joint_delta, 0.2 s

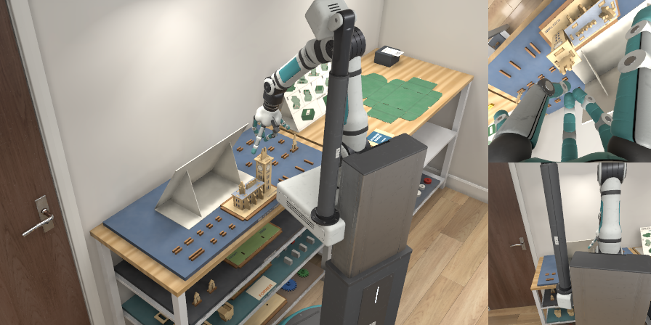R joints -5 4 131 5 33 -17, 486 47 285, 20 6 -98, 93 31 21, 7, tips 0 -11 147, 109 -35 133, 7 10 147, -7 9 147, -110 -36 132. Torso joints 794. Base. Camera -1023 1081 1461, 69 -43 -58, -54 -84 -1

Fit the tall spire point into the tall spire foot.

R520520444513521477493t500505500i504499496m496495500r505494502l498499498 B500500500
